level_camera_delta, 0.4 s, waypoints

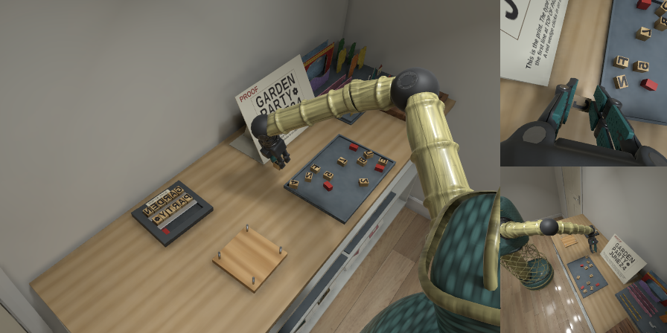R 118 1049 1090, 30 91 30, 70 0 -71, 31. Base. Camera 1149, 0 71 71, 100 -1 0

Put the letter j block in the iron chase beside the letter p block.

R393499441500499500492 B500500500
